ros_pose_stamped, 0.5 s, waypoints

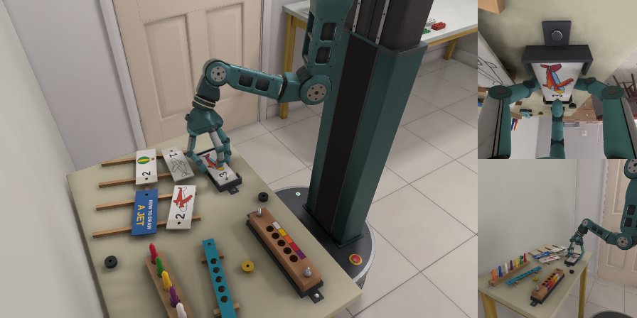R 384 4 30, -3 55 -83, -88 38 28, 47, tips 0 -39 153, 34 19 152, -15 9 147. Base. Camera 654 673 678, -34 -67 -66, -89 46 -1
pose: {position: {x: 0.3835, y: 0.0042, z: 0.0300}, orientation: {x: -0.495, y: 0.820, z: 0.255, w: 0.135}}
gripper: {position: 0.0471}
thumb: {thumb_x: 0.0000, thumb_y: -0.0392, thumb_z: 0.1528}
index: {index_x: 0.0335, index_y: 0.0194, index_z: 0.1520}
middle: {middle_x: -0.0152, middle_y: 0.0088, middle_z: 0.1471}
base: {forward: 0.0000, left: 0.0000, turn_left: 0.000}

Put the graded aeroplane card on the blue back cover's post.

pose: {position: {x: 0.3837, y: 0.0042, z: 0.0288}, orientation: {x: -0.495, y: 0.820, z: 0.255, w: 0.135}}
gripper: {position: 0.0615}
thumb: {thumb_x: 0.0000, thumb_y: -0.0473, thumb_z: 0.1525}
index: {index_x: 0.0414, index_y: 0.0241, index_z: 0.1525}
middle: {middle_x: -0.0273, middle_y: 0.0159, middle_z: 0.1496}
base: {forward: 0.0005, left: 0.0000, turn_left: 0.000}
